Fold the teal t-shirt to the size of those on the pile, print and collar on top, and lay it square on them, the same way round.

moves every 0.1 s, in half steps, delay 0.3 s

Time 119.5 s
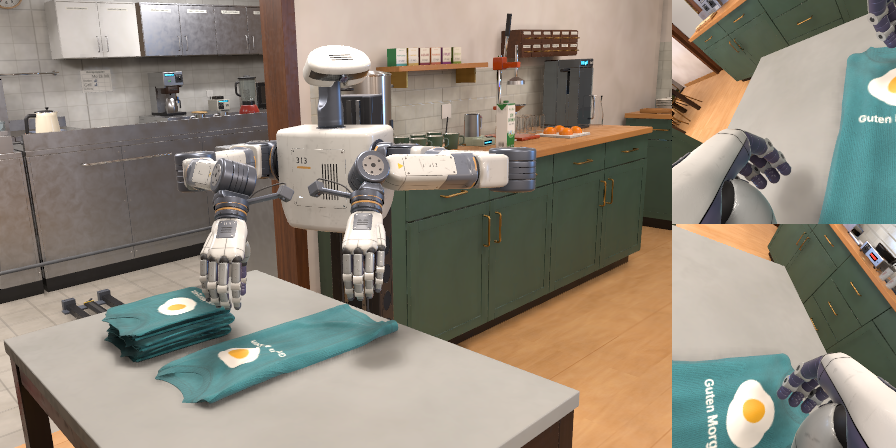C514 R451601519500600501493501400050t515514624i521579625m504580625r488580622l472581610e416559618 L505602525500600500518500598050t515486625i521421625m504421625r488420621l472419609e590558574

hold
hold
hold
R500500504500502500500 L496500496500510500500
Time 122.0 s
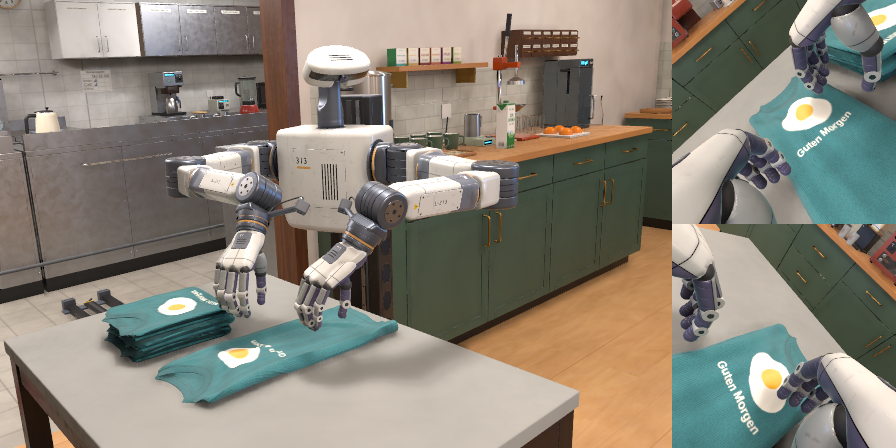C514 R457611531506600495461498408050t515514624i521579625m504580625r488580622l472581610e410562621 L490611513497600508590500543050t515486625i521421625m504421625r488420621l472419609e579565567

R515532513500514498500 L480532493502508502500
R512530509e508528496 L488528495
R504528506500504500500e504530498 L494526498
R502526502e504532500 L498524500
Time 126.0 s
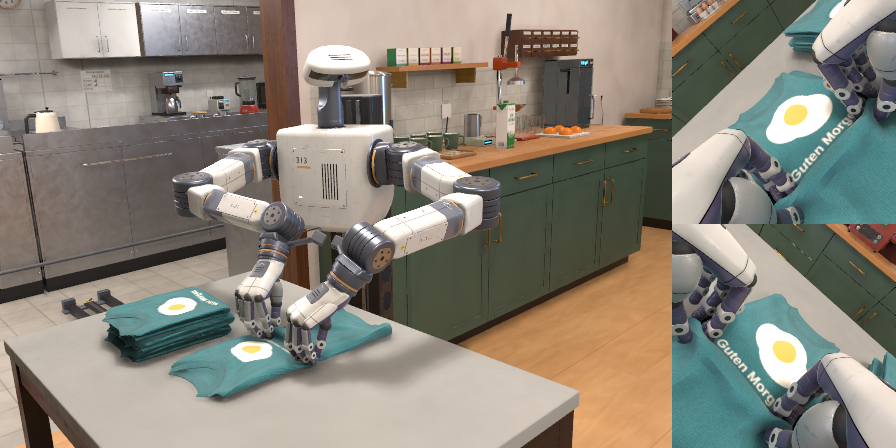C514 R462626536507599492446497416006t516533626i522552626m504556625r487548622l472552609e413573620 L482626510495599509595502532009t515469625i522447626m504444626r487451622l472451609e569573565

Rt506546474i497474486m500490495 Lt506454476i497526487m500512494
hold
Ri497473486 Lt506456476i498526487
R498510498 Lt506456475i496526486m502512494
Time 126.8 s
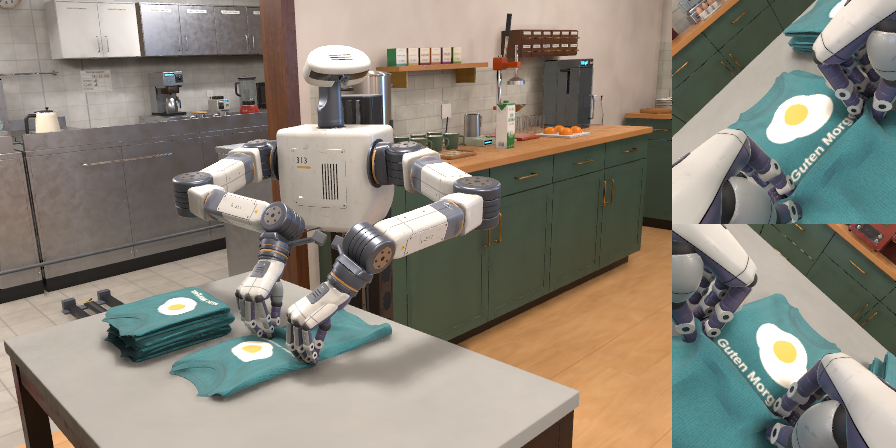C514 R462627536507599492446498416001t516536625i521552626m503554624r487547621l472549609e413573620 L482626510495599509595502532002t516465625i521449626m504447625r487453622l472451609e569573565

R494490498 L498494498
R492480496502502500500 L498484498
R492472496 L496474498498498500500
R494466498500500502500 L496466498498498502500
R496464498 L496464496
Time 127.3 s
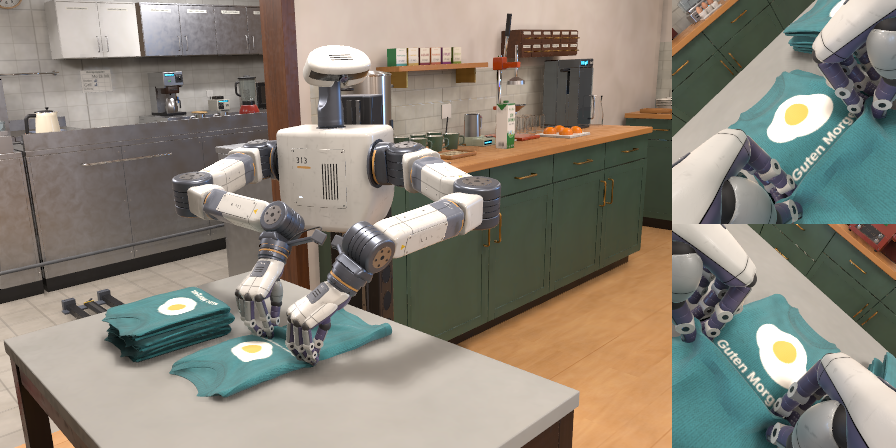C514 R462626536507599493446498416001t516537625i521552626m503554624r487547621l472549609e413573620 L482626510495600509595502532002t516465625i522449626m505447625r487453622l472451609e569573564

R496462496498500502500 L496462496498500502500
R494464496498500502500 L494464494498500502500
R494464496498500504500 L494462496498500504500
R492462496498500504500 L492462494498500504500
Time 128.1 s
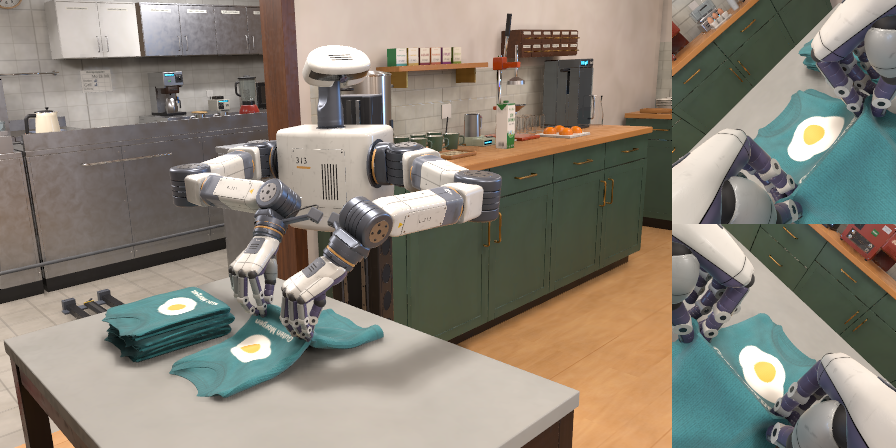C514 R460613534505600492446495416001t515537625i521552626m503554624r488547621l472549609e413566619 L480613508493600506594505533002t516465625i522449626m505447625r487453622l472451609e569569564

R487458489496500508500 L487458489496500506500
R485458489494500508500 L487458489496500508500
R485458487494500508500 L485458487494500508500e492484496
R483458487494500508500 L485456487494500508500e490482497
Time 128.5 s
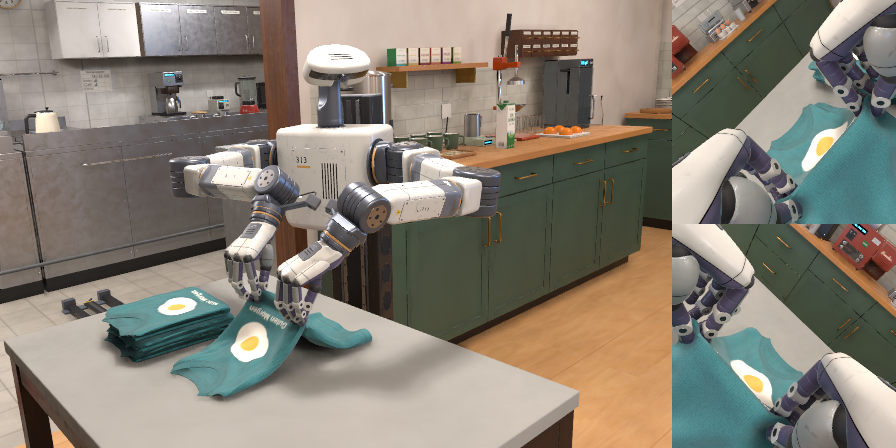C514 R458605533501599489446492416001t515537625i521552626m503554624r488547621l472549609e412562619 L478606507489599504594509533002t516465625i522449626m505447625r487453622l472451609e568567564

R483456487494500508500 L483456487494500508500
R483456487494500508500e502470502 L483458487494500508500
R481456485494500508500t506543475 L481456485493500510500
R481456485493500510500 L481456485493500510500
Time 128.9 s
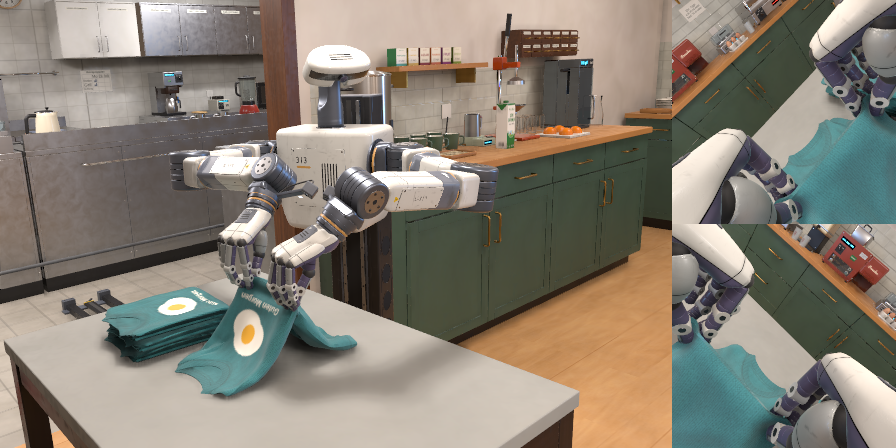C514 R455597530497599485446486417001t515537625i521552626m503554624r488547621l472549609e413558620 L475597504485599500594514532002t516464625i522449626m505447625r487453622l472451609e567564563

R481456485493500510500 L481456485493500510500
R479454485493500510500 L479454485494500508500
R477452485494500508500 L477452483492500508500
R477452485494500508500 L475452482491500510500
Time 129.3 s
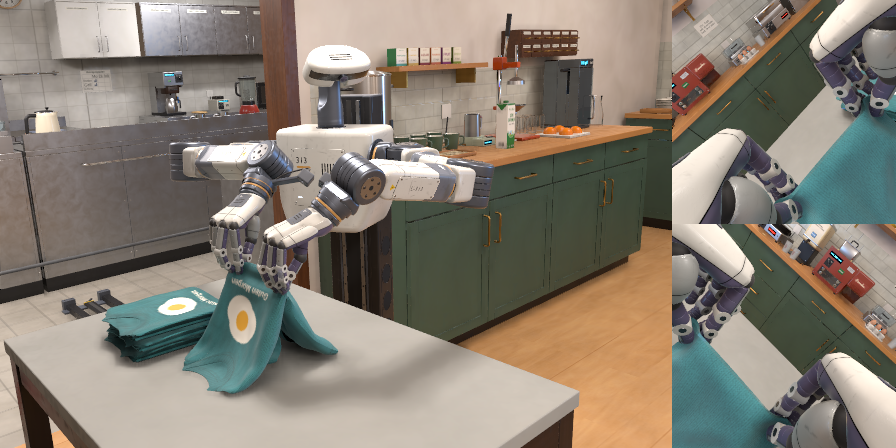C514 R451589527491598481447479418001t515537625i521552626m503554625r488547621l472549609e413553620 L472589502479598496593521531002t516464625i522448626m505446625r487453622l472451609e564562563

R475454482493500510500 L475454482491500510500
R475454482491500510500 L475454482493500510500
R473456482491500510500 L473456482493500510500
R471456482491500510500 L471458482493500510500
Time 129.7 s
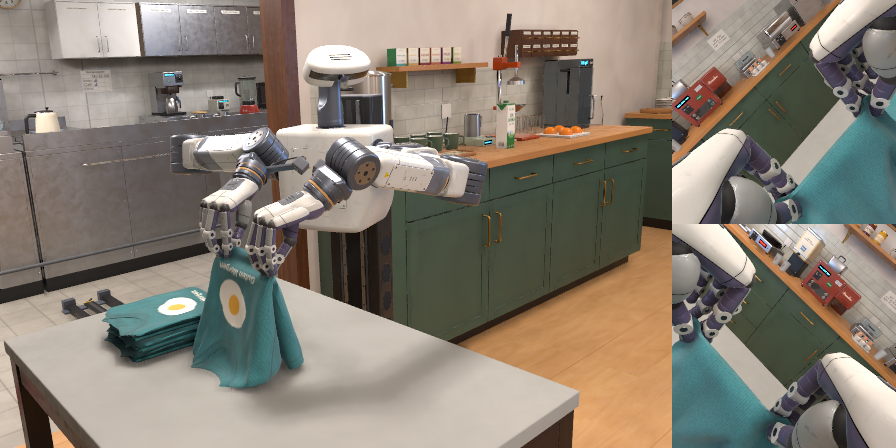C514 R447580524486596477449473419001t516537625i521552626m503554625r488547621l472549609e414549620 L467580498474596492591527530002t516464625i522448626m505446625r487453622l472451609e560560562

R471458482493500510500e504478504 L471460482491500510500
R471462482493500510500e504478504 L471462482491500510500
R471464484494500508500 L469464484491500510500
R467466486494500508500 L467466484494500508500
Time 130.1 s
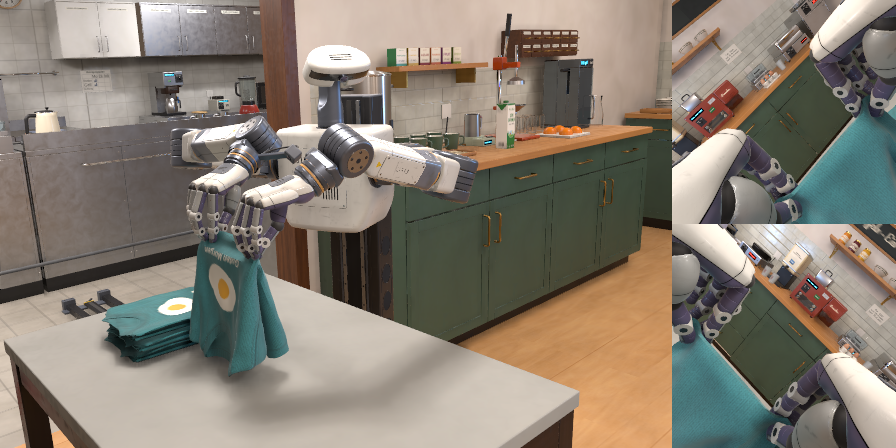C514 R441572520480594473450466420001t516537625i521552626m503554625r488547621l472549609e414546621 L462572495468594488590534529002t516464625i522448626m505446625r487453622l472451609e554558561

R461466488494500508500 L463466488494500508500e466480502
R456466491491500510500 L458466492494500508500
R454468497491500510500 L454466497491498510500
R452468501493500510500 L450468501493498510500
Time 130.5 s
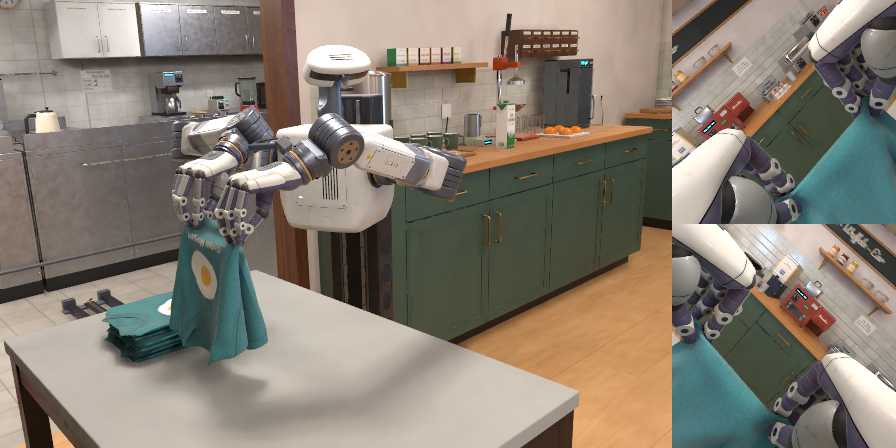C514 R436565517475592469452460421001t516537625i521552626m503554625r488547621l472549609e414542622 L456565492463591483587540527002t516464624i522448626m505446626r487453622l472451609e548556561

R448472503494500508500 L448472503493500510500
R446474505494500508500 L448474505494500508500
R445478509494500508500 L446478507494500508500
R445480511494500508500e465490522 L445480511494500508500
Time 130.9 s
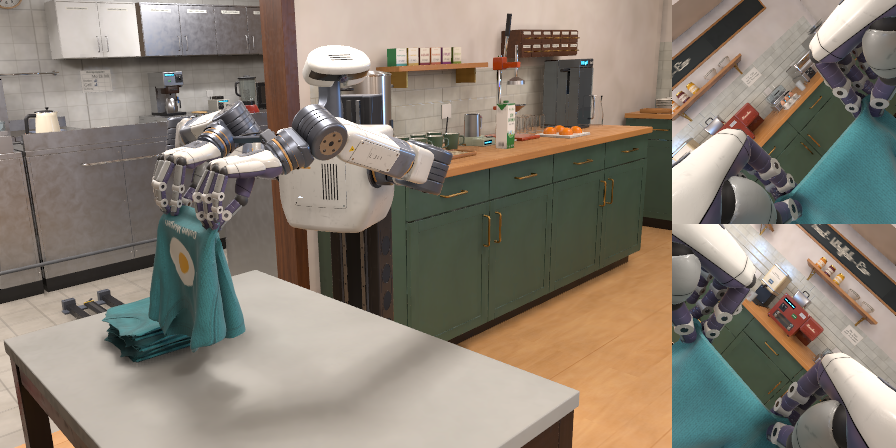C514 R427558516469588465455454424001t516537625i521552626m503554625r488547621l472549609e411540624 L447558491458588479585546525002t516464624i522447626m505446626r487453622l472451609e541553561

R449486513496500506500e465490524 L449486511494500508500
R451492513496500506500 L451492513
R455496513 L453498513496500506500
R453500513496500504500 L455500513
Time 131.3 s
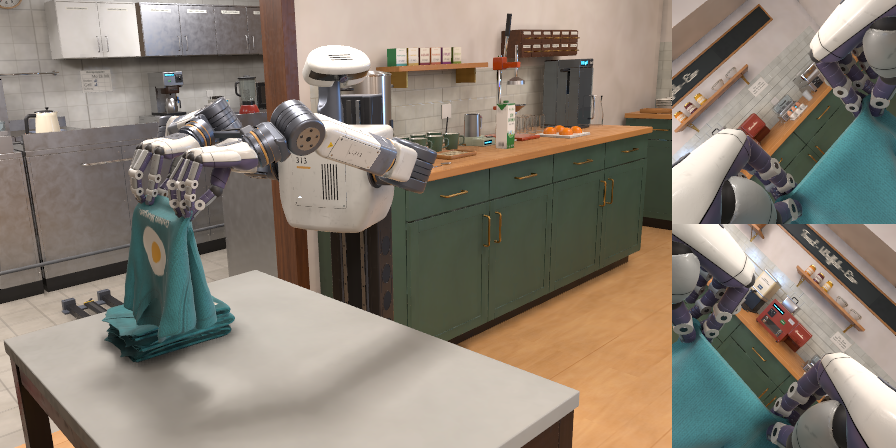C514 R416554517465585461457449426001t516537625i521552626m503554625r488547621l472549609e405539627 L437554492454585476583551523002t516463624i522447626m505446626r487453622l472451609e533552562

R455500515496500504500 L455502515496500506500
R455502517496500504500 L455500517
R457500519498500504500 L455502519496500504500t505458476
R455500521498500504500 L457500519496500504500
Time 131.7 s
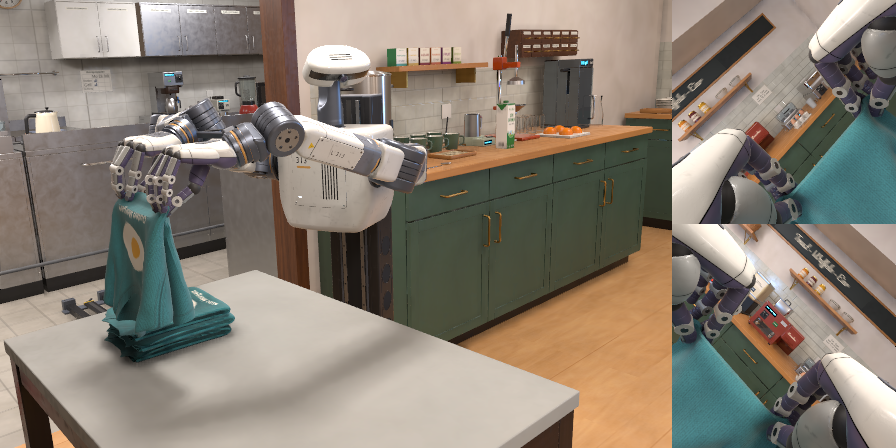C514 R407552519463583459459446427001t516537625i521552626m503554625r488547621l472549609e398539631 L428553494451583474581555522002t516463624i522447626m505446626r487453622l472451609e528552562

R457502521498500504500e468498530 L457502521498500504500
R459502522498500504500 L459502522498500504500e480494505
R461502522498500504500 L459502522498500504500
R459500524 L461502522
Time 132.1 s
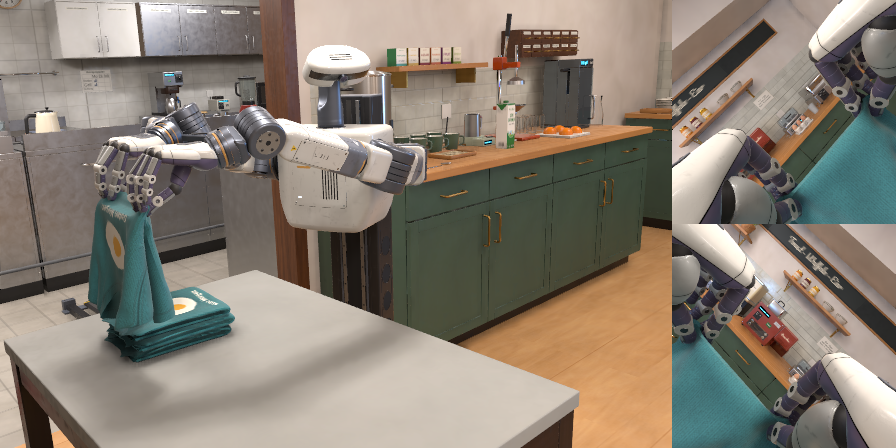C514 R399553523460581457460443428001t516537624i521552626m503554625r488547621l472549609e392540636 L419553497449581472579557521002t517463624i522447626m505446626r487453622l472451609e523552563

R461504524498500502500 L461504524498500504500
R461504524498500502500 L461506524
R463504524 L463504524498500502500
R465502524498500502500 L467504524498500502500
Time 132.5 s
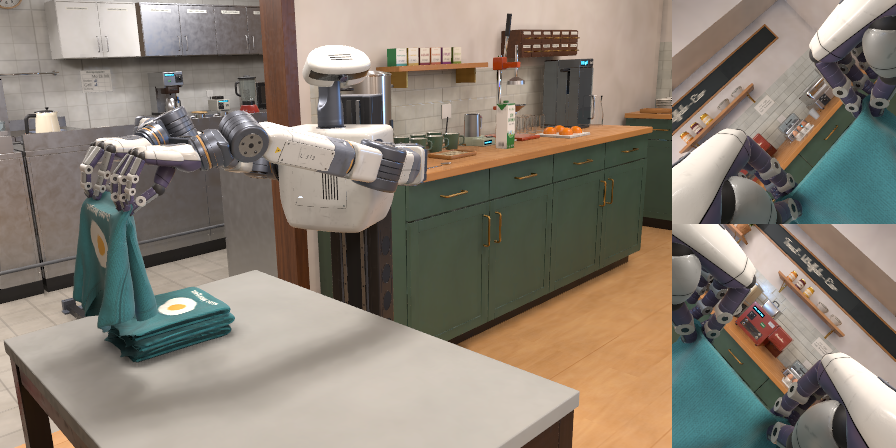C514 R391553527459580456462441429001t516537624i521553626m503554625r488547621l472549609e386540642 L411553501447580471578559520002t517463624i522447626m505446626r487453622l472451609e519552565

R467504524 L467502524
R469506524 L469504522
R469504522500500502500e480500529 L469504520498500502500
R471504522 L471506520
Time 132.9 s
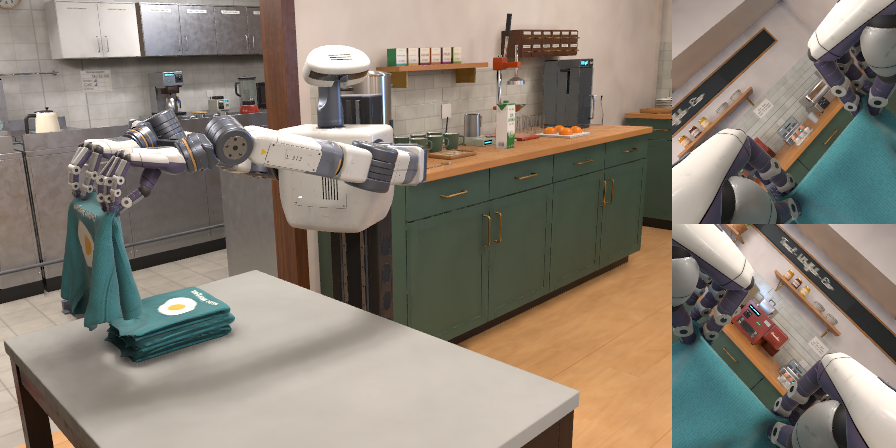C514 R384554531458579455462440430001t516537624i521553626m503554625r488547621l472549609e380542647 L404554506446579470577560519002t517463624i522447627m505446626r487453622l472451609e516552566

R473504520 L475504521
R477504521 L477504521
R485504513 L485502513
hold
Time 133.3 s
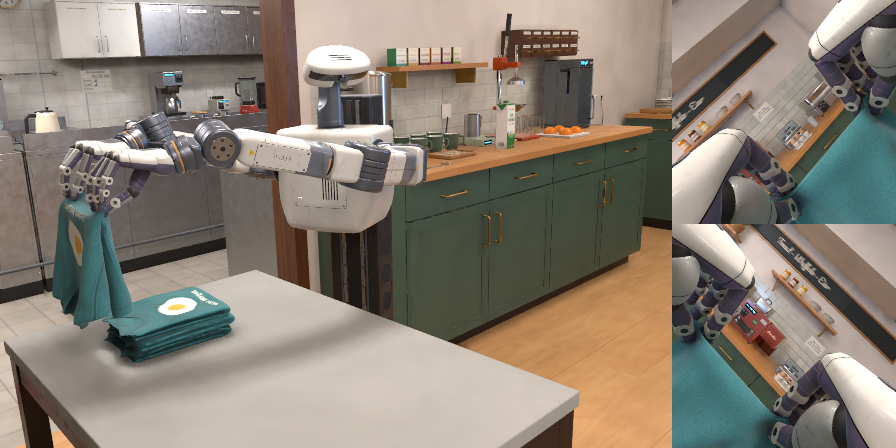C514 R378554536457578455463439430001t516538624i521553626m503554625r488547621l472549609e377543652 L398555510445578469577561519002t517463624i522447627m505446626r487453622l472451609e512552567

hold
hold
hold
hold
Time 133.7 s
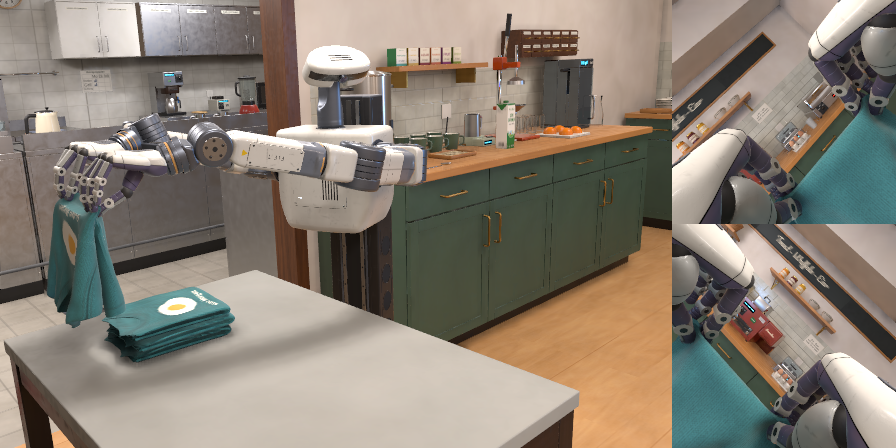C514 R374555538457578455463439430001t516538624i521553626m503554625r488547621l472549609e374543655 L395556513445578469577561518002t517463624i522447627m505446626r487453622l472451609e510552568

hold
L500500500
hold
hold
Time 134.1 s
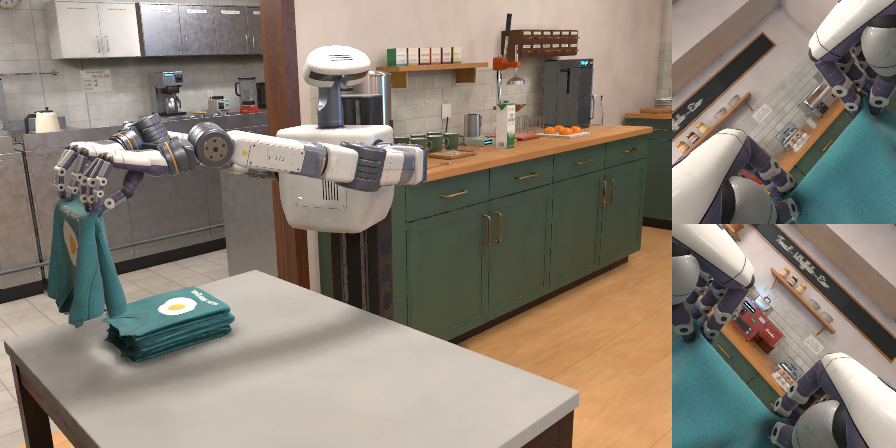C514 R375555538457578455463439430001t516538624i521553626m503554625r488547621l472549609e374543655 L395556512445578469577561518002t517463624i522447627m505446626r487453622l472451609e511552568

hold
hold
hold
hold
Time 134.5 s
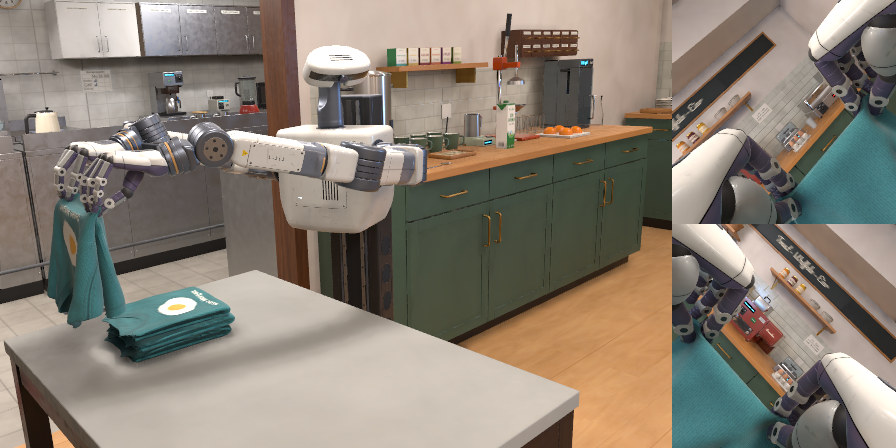C514 R375555538457578455463439430001t516538624i521553626m503555625r488547621l472549609e374543655 L395556512445578469577561518002t517463624i522447627m505446626r487453622l472451609e511552568

hold
hold
hold
hold
hold
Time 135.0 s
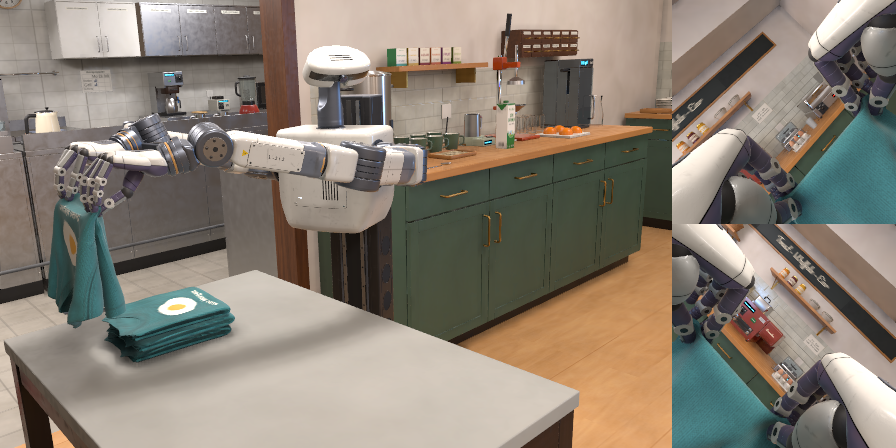C514 R375555538457578455463439430001t516538624i521553626m503555625r488547621l472549609e374543655 L395556512445578469577561518002t517463624i522447627m505446626r487453622l472451609e510552568

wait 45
R500508500498498502500 L500506498500500502500
R502516500496498502500 L500512498e502502496
R500524500 L502520498e506506494
R500524500 L502522500e508506494
R500522500 L502524500e504512494
R502522500 L500524500e504512496
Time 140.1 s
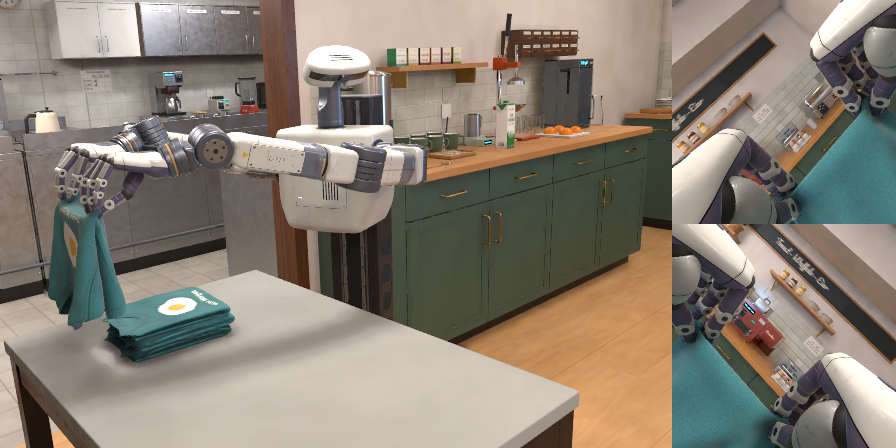C514 R375556538457577453464438430001t516538624i521553626m503555625r488547621l472549609e374544655 L395557512445577469576562519002t517463624i522447627m505446626r487453622l472451609e511553568

R500524502 L500524502e506512496
R500526502 L502524502e508510494
R506526506 L506524504e512510493
R512524509 L512524507e525506491
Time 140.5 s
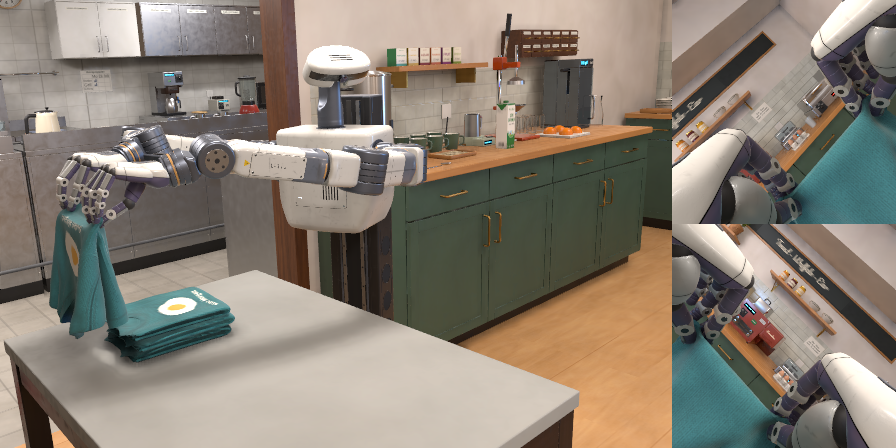C514 R375561538457577453464437431001t516538624i521553626m503555625r488547621l472549609e373546655 L395561512445577469576562519002t517463624i522447627m505446626r487453622l472451609e512554567

R515522511 L515522511e531504490
R519520513 L519518515e535498488
R521516517 L523516517e539494488
R525512519 L525512519e543490490
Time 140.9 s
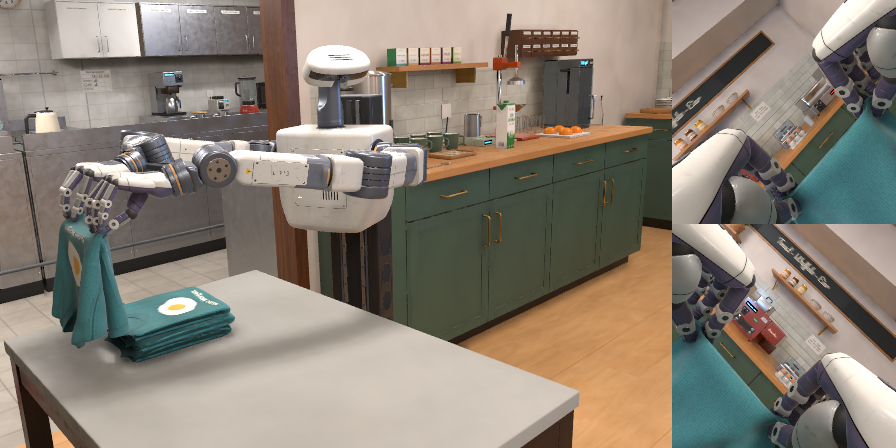C514 R376566539457577453464437431001t516538624i521553626m503555625r488547621l472549609e372549656 L396566513445577469576562518002t517463624i522447627m505445626r487453622l472451609e515556566

R527508522 L527508522e541488490
R529506522 L529506522e541492490
R529508524 L531508524e545490493
R529510524 L531510524
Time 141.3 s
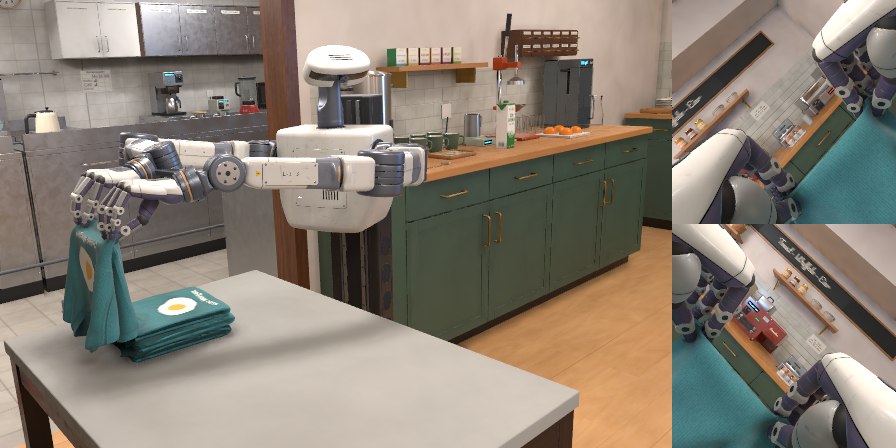C514 R380569542457577453464437431001t516538624i521553626m503555625r488547621l472549609e372550657 L400569516445577469576562518002t517463624i522447627m505445626r487453622l472451609e522555564

R529512524 L529512524
R529512522 L529512522
R529516522 L529514522
R529516522e500498500 L529518522
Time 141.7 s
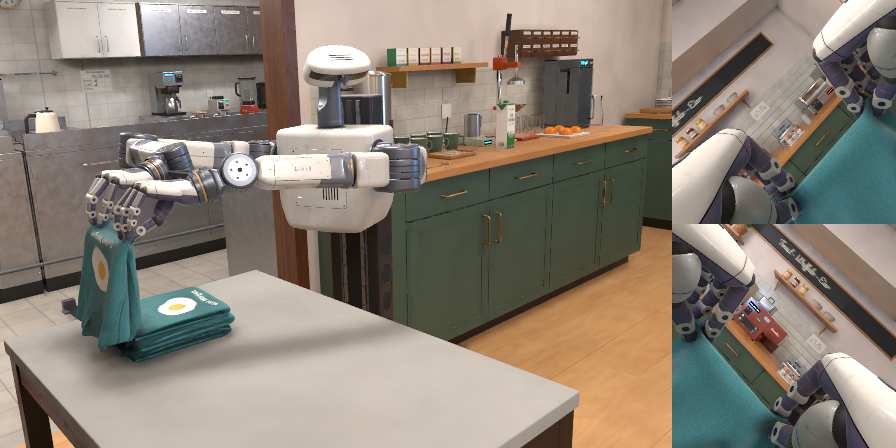C514 R385571546457577453464437431001t516538624i521553626m503555625r488547621l472549609e371550658 L405571520445577469576562518002t517463624i522447627m505446626r487453622l472451609e530553562

R529518524 L529520524
R527518522 L529518524
R527522522 L529520522
R527522520502500500500 L527520520502502500500
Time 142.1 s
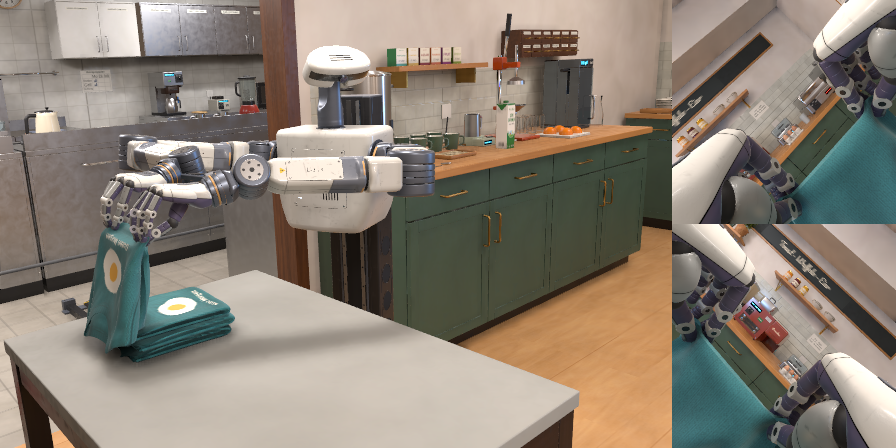C514 R391573550457577453464437431001t516538624i521553626m503555625r488547621l472549609e371551658 L411573524445577469576562518002t517463624i522447627m505446626r487453622l472451609e536556561

R527522522502500498500 L527524520
R527522520502500498500 L525522519502500498500
R525522519502500498500 L525522519
R525524519502500498500e502502496 L523522519502500496500
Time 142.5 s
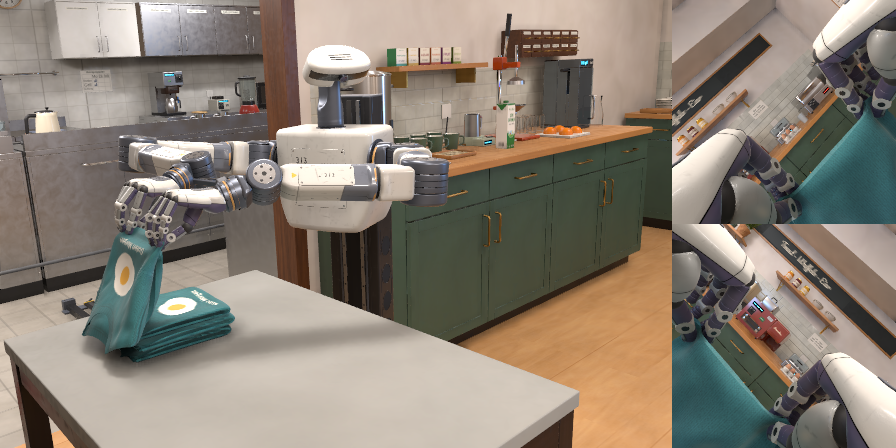C514 R396577555457577453464437431001t516538624i521553626m503555625r488547621l472549609e371552658 L416577529445577469576562518002t517463624i522447627m505446626r487453622l472451609e543560560

R523524519502500496500 L525526518
R523524517 L523524517
R521526517502500496500 L523526517502500498500
R521528517504500498500 L521526517502500496500
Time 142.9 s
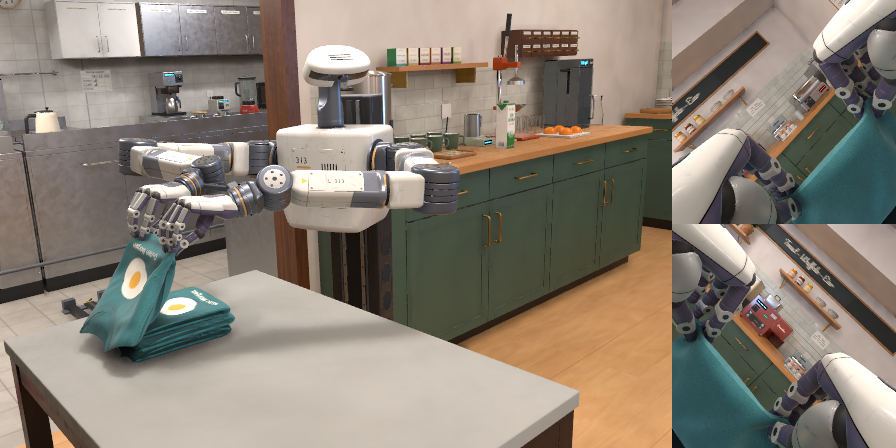C514 R400581558458578454463439430001t516538624i521553626m503555625r488547621l472549609e371554657 L421581532446578470577561519002t517463624i522447627m505446626r487453622l472451609e548564560

R521526515504500498500 L519528517
R519526515502500498500 L519526515502500498500
R519526515502500496500 L519528513504500498500
R517528515 L519526513502500496500
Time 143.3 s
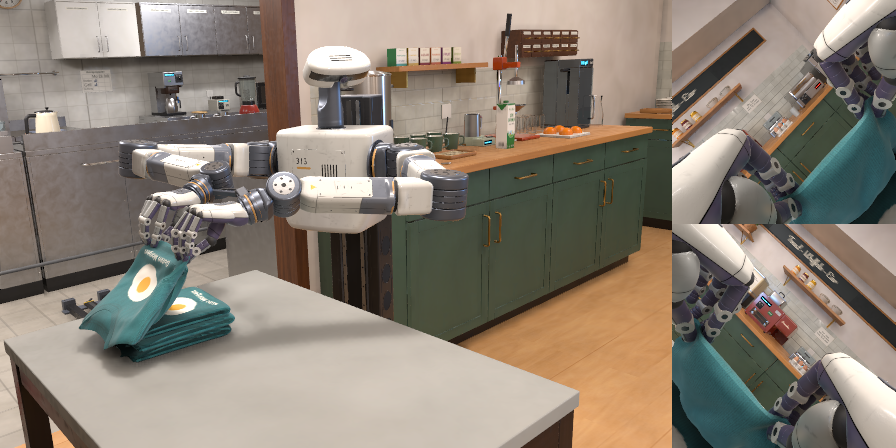C514 R405586562459579455462440429001t516538624i521553626m503555625r488547621l472549609e371555657 L425586536447580471578559520002t517463624i522447627m505446626r487453622l472451609e552568561

R517526513502500496500 L517526515502500496500
R517528513e504506492 L517526515502500496500
R517526513502500496500 L517526513
R517524513 L517526511502502496500e516502503
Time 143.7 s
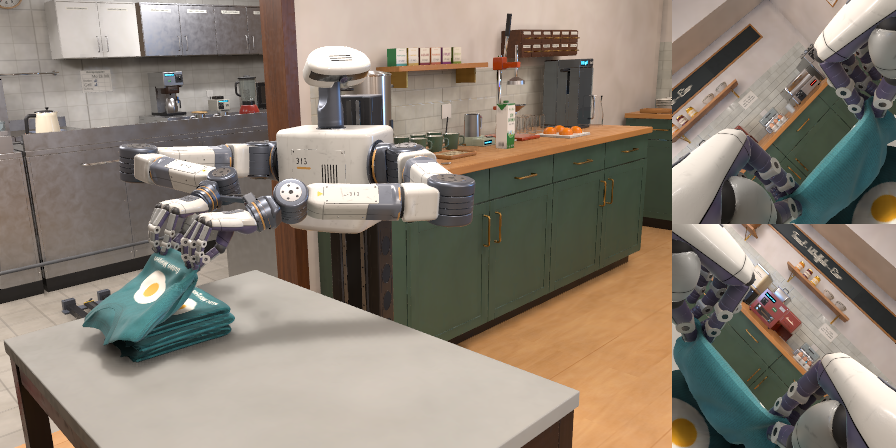C514 R408591565461581456461442428001t516538624i521553626m503554625r488547621l472549609e371558655 L429591539448581472579558521002t517463624i522447627m505446626r487453622l472451609e556571561

R515526513504500496500 L515526511e514500503
R513526511 L513524513502500496500
R511526511504500496500 L513526513504500496500
R513524511 L514524509
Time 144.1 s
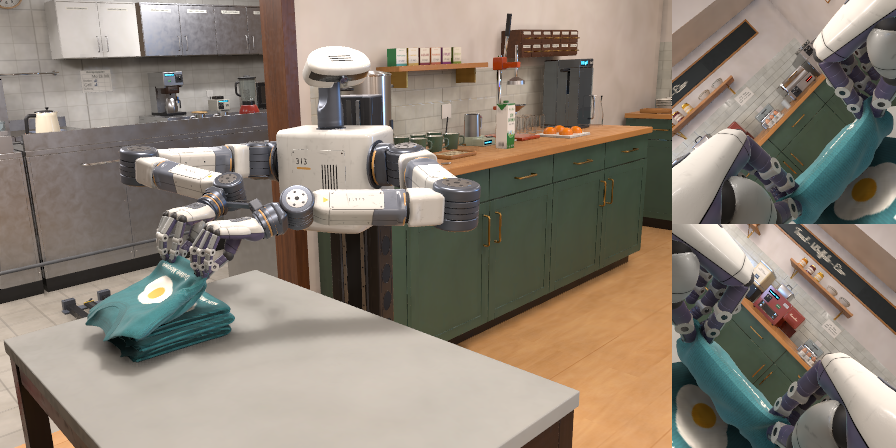C514 R412596567462582457460444428001t516538624i521553626m503554625r488547621l472549609e372559654 L432596541450582473580556522002t517463624i522447627m505446626r487453622l472451609e559573562

R513522511502500496500 L514522509502500496500
R514520509502500496500 L513522511502500496500
R512520509 L511520511
R511518511502500498500 L512518509502500498500
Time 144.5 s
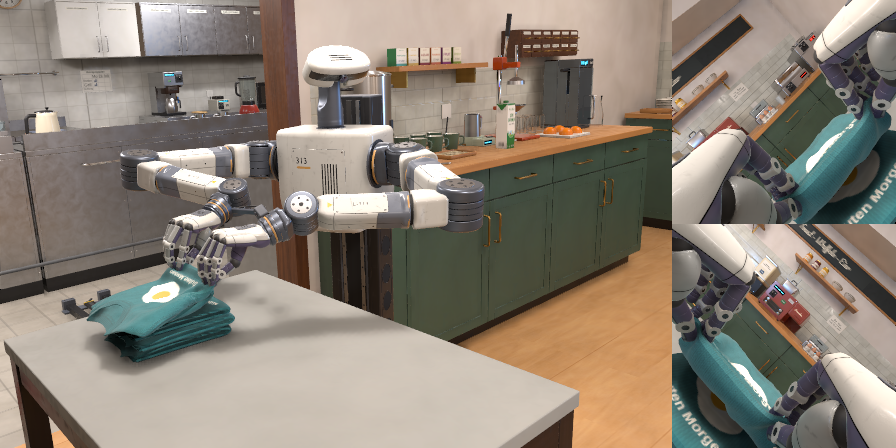C514 R414601569464584459459446426001t516538624i521553626m503554625r488547621l472549609e372562653 L435601543452584475582553522002t517463624i522447627m505446626r487453622l472451609e561574562

R513516511502500498500 L512516509502500498500
R513514511504500496500 L514514509502500496500
R514514509 L514514509
R512514509 L512512509502500498500
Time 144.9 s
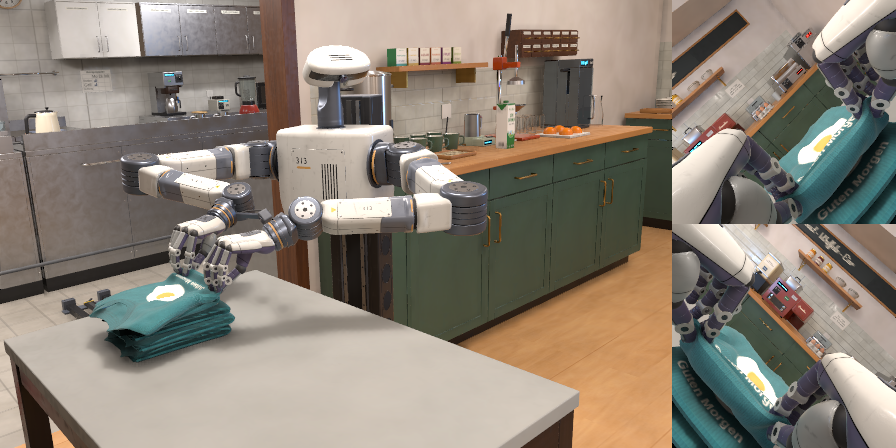C514 R417605571466585460458448426001t516538624i521553626m503554625r488547621l472549609e373564652 L437605545453585476582552523002t517463624i522447627m505446626r487453622l472451609e563575563

R512512509502500498500 L512512509502500498500
R510510509 L510510509502500498500
hold
hold
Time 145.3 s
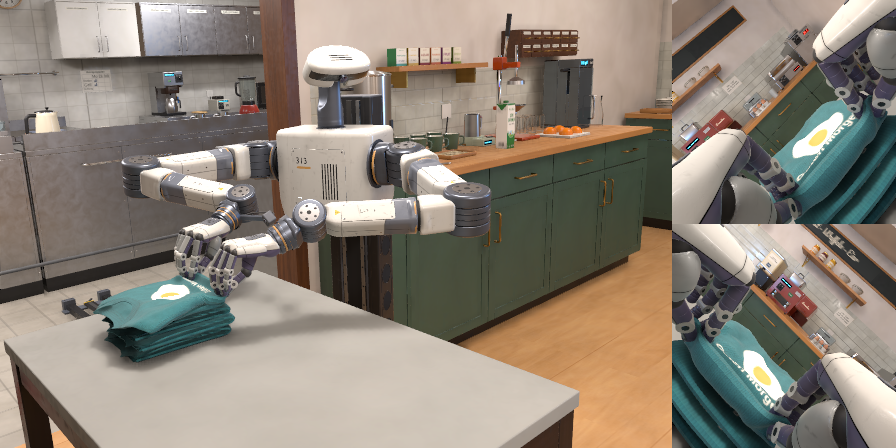C514 R419608573467586461457450425001t516538624i521553626m503554625r488547621l472549609e374566651 L440607547455586477583550524002t517463624i522447627m505446626r487453622l472451609e565576563

L502502500
hold
hold
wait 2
Rt505538479i497476488m502493496r500503501l499502500 L500500500t504462480i496525488m499510494r500497500l500497500
